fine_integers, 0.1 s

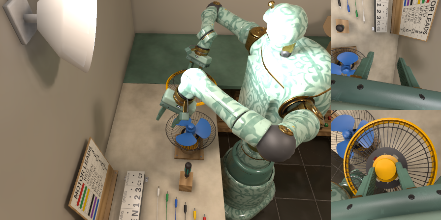R 357 -191 1119, 30 26 -92, 65 -76 -1, 42. L 514 176 1244, 42 -4 -91, 86 -30 41, 50. Base. Camera 552 761 1964, -4 -66 -75, -100 8 -2
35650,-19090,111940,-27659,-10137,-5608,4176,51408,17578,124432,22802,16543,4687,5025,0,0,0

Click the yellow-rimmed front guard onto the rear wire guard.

36334,-14271,112997,-27393,-10747,-5644,3178,51416,17597,124426,22797,16541,4675,5025,-2,0,1
